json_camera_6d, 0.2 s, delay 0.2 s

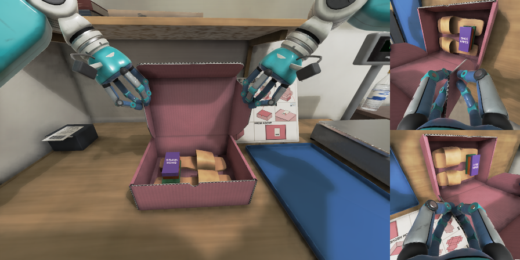R 140 -71 339, -49 69 53, -56 -72 42, 4, tips 0 -10 119, 1 0 114, 0 8 118, -18 0 122. L -134 -71 334, 50 68 55, -50 74 -45, 13, tips 0 14 121, 12 0 121, 0 -12 121, -12 0 120. Base. Head -3 29. Camera 340, 0 -88 -48
{"right": {"position": [0.140, -0.071, 0.339], "rotation": [-0.670, 0.094, -0.737, -0.560, -0.716, 0.417], "gripper": 0.004, "thumb": [0.000, -0.010, 0.119], "index": [0.001, 0.000, 0.114], "middle": [0.000, 0.008, 0.118], "ring": [-0.018, 0.000, 0.122]}, "left": {"position": [-0.134, -0.071, 0.334], "rotation": [0.708, 0.051, -0.704, -0.504, 0.736, -0.453], "gripper": 0.013, "thumb": [0.000, 0.014, 0.121], "index": [0.012, 0.000, 0.121], "middle": [0.000, -0.012, 0.121], "ring": [-0.012, 0.000, 0.120]}, "base": [0.000, 0.000, 0.000], "head": [-0.049, 0.498]}

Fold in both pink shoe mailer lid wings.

{"right": {"position": [0.133, -0.072, 0.338], "rotation": [-0.651, 0.098, -0.753, -0.571, -0.716, 0.401], "gripper": 0.000, "thumb": [0.000, 0.005, 0.108], "index": [-0.012, 0.000, 0.102], "middle": [0.000, -0.013, 0.101], "ring": [0.016, 0.000, 0.097]}, "left": {"position": [-0.127, -0.071, 0.334], "rotation": [0.696, 0.062, -0.715, -0.516, 0.736, -0.438], "gripper": 0.000, "thumb": [0.000, 0.010, 0.118], "index": [0.001, 0.000, 0.115], "middle": [0.000, -0.001, 0.114], "ring": [-0.002, 0.000, 0.115]}, "base": [0.000, 0.000, 0.000], "head": [-0.050, 0.499]}
